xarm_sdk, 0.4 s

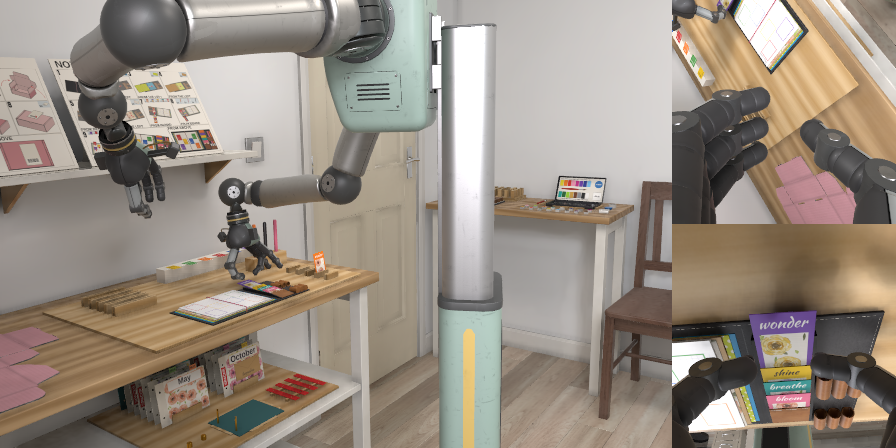R 480 -326 841, -16 6 -98, -41 -91 2, 34, tips 0 -27 129, 23 100 131, 0 25 130, -23 100 131. L 490 154 1120, 7 -61 -79, -23 76 -60, 22, tips 0 21 145, 23 -19 146, 0 -19 146, -23 -19 147. Base. Camera -152 1266 1300, 23 -95 -19, -97 -23 -3
right.set_servo_cartesian([480.4, -326.0, 841.4, 179.0, 10.0, -24.5])
right.set_gripper_position(228)
right.move_thumb(0.0, -26.8, 129.0)
right.move_index(23.0, 100.2, 131.0)
right.move_middle(0.0, 24.8, 130.1)
right.move_ring(-23.0, 99.6, 131.5)
left.set_servo_cartesian([490.2, 153.7, 1120.4, -142.7, -5.1, -166.9])
left.set_gripper_position(150)
left.move_thumb(0.0, 21.1, 145.1)
left.move_index(23.0, -18.7, 146.2)
left.move_middle(0.0, -18.9, 146.1)
left.move_ring(-23.0, -18.8, 146.7)
base.move(0.0, 0.0, 0.0)

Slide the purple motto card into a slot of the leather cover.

right.set_servo_cartesian([484.8, -328.5, 841.5, 179.0, 9.3, -24.5])
right.set_gripper_position(216)
right.move_thumb(0.0, -24.0, 128.7)
right.move_index(23.0, 102.9, 128.9)
right.move_middle(0.0, 23.1, 130.4)
right.move_ring(-23.0, 102.6, 129.1)
left.set_servo_cartesian([490.1, 153.7, 1120.5, -142.7, -5.1, -166.9])
left.set_gripper_position(152)
left.move_thumb(0.0, 20.6, 144.9)
left.move_index(23.0, -18.8, 146.1)
left.move_middle(0.0, -19.4, 146.1)
left.move_ring(-23.0, -18.7, 146.8)
base.move(0.1, -0.1, 0.0)
